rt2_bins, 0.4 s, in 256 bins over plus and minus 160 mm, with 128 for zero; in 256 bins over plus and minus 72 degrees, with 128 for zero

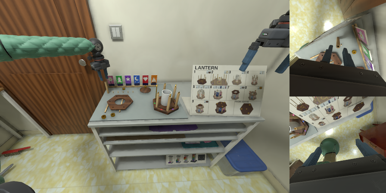R 561 -354 321, 0 0 -100, 0 -100 0, 110. L 740 415 142, 0 -1 -100, 88 -47 0, 32. Base. Camera 146 15 447, 80 13 -59, 16 -99 0

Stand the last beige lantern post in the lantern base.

0 128 128 128 128 128 128 0 128 130 121 128 128 128 180 128 128 128
